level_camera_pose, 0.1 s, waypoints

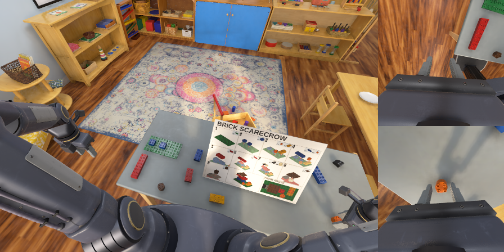R 605 741 105, 0 100 0, 79 0 62, 46. L -415 582 323, -1 100 0, 98 1 -18, 45. Base. Camera 769, 0 78 62, 100 0 0
R651685276500600500579500562046 L396645331499600500598501482045 B500500500

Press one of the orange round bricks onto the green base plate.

R651687276500600500580500560046 B501500501
